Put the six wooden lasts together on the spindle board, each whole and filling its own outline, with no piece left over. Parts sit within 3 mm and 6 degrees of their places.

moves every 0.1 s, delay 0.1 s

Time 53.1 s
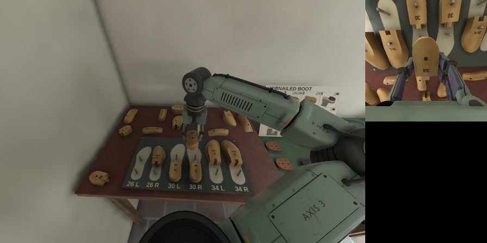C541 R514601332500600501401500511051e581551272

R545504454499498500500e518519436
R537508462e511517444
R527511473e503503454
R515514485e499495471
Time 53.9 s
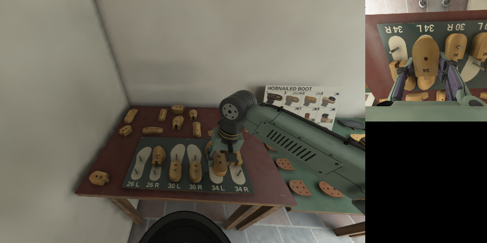C541 R536607310500600500400500508051e589558238

hold
hold
R500501499500499500500
R500503499
R500505499
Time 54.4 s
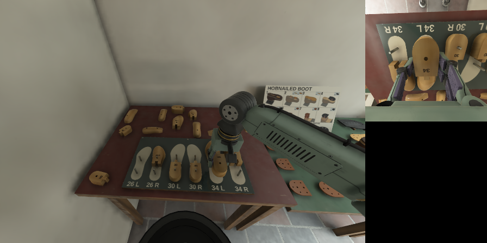C541 R536608310500600500400500507051e589558238

R500506500
R500506500
R500506500
R500504500
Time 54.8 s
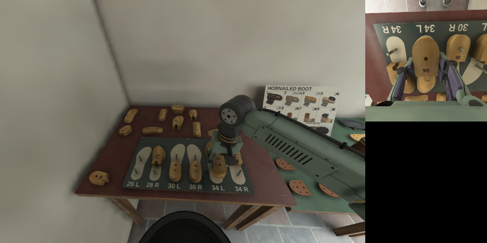C541 R536610310500600500400500507051e590560238

R500502500
R500501500
hold
hold
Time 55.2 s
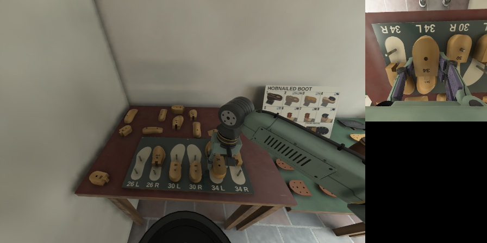C541 R536612310500600500400500507051e590560238

hold
R500501500
R500502499
R499502499500499500500
R499500500500498500500
R500500500500500500500
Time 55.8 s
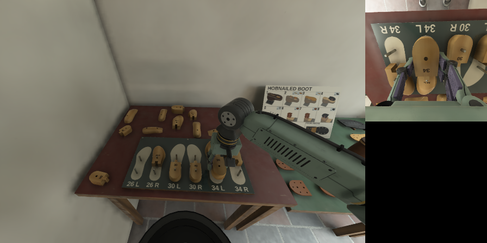C541 R535612310500600500400500507051e590561238

R501500500500503500500
R501502500
R500504500500500500500
R499509500
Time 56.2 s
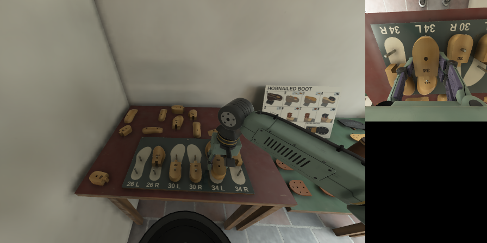C541 R536613310500600500400500509051e590561238

R499513500500499500500
R500516500
R500515500
R500511500
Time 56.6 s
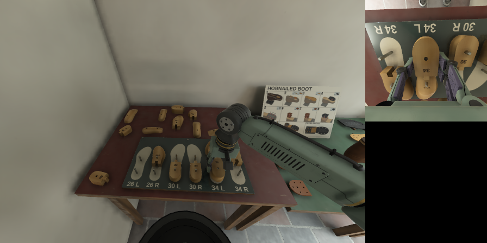C541 R535617310500600500400500508051e590564238

R500505500
R500502500
hold
hold
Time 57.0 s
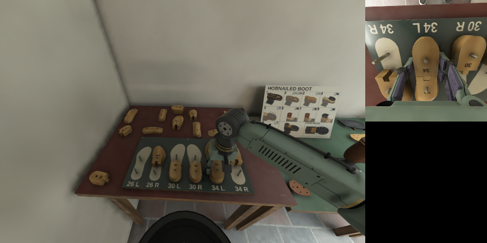C541 R535621310500600500400500508051e591565238

R500500500500500500510
hold
hold
hold
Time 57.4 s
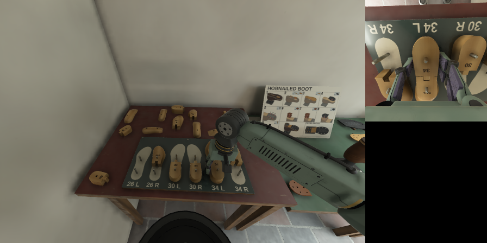C541 R535621310500600500400500508061e591565238

hold
hold
R500493499e499493497
R500485500
R499475505500499500503
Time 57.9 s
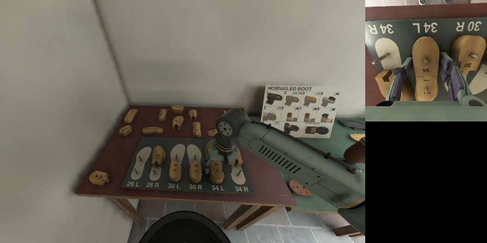C541 R535620310500600500400500508061e591564238

R498471512
R495476529500498500500
R491483546500496500500e493485548
R489488559500495500500e488486560
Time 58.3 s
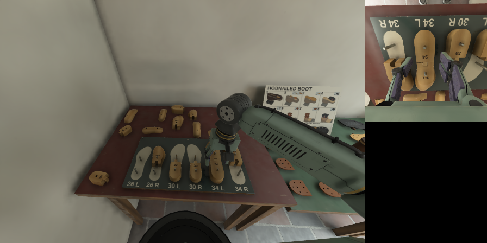C541 R535609315500600500400499506064e589559244

R488491564500494500500e485491562
R488494566500494500500e482497562
R487496568501494499500e478498560
R488497567501495499500e474499556
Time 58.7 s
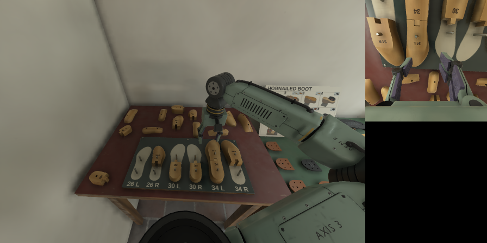C541 R530605341499600499400499498064e583555269

R488498567501494500500e471501554
R488500568501494500500e467504553
R487503568502494499500e463506551
R487505568502494499500e458508550
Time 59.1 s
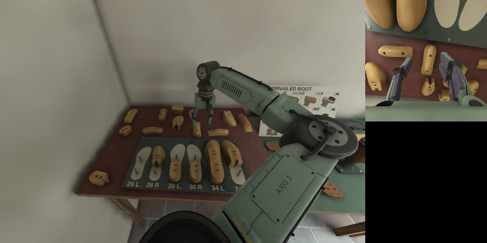C541 R525604368499600498401499490064e571556292

R488506565502495499500e455508546
R490509558501495500500e454509541
R492513547501496500500
R496515529502497499500
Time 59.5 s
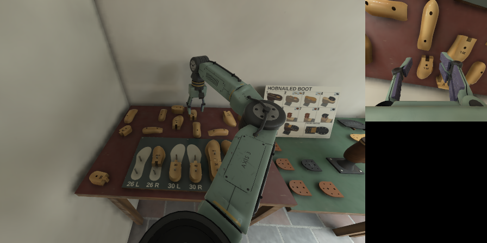C541 R519606395499600498402499482064e552559312

R498514516
R501511505
R501507501
hold
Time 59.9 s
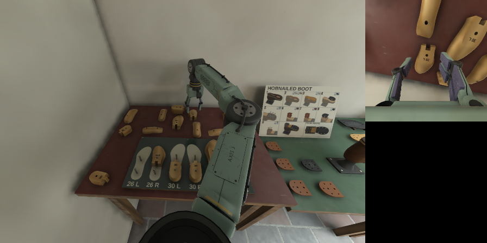C541 R518611403500600500402500479064e545562318

R500501500
hold
hold
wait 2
R500506500
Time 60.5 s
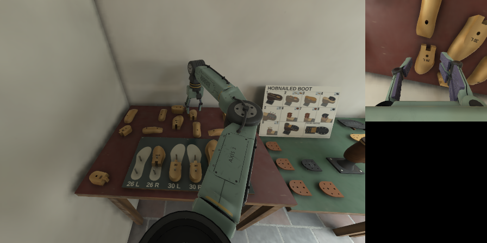C541 R518612403500600500402500479064e546563317

R500513500
R500521500
R500524500
R500522500e503508500
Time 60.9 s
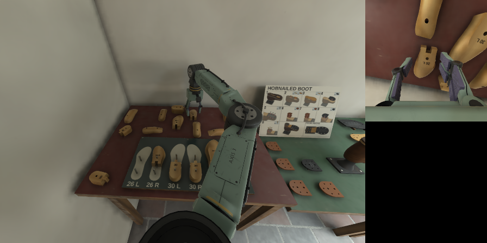C541 R518618403500600500402500479064e547565317

R500515500
R500508500
hold
R500500500
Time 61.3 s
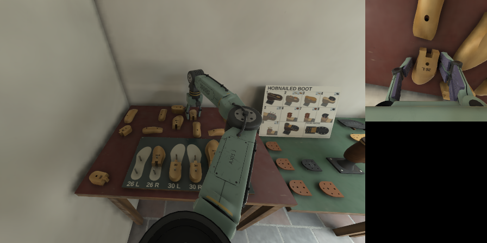C541 R518624403500600500402500479064e548568317

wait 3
R500500500500500500460
R500500500500500500460
R500500500500500500460
R500500500500500500460
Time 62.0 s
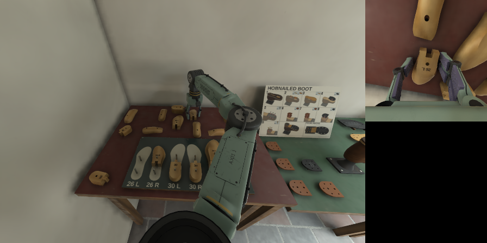C541 R518624403500600500402500479058e548568317

R500500500500500500490
R500500500500500500490
R500496500500500500490
R500489500
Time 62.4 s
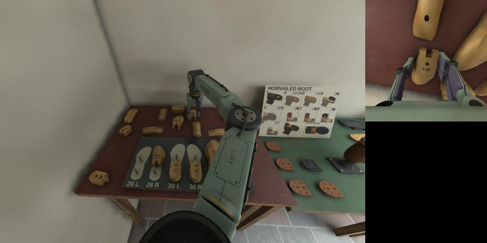C541 R518624403500600500402500479053e548568317

R499479499
R498470497
R491468489500501500500
R481474476e510482490
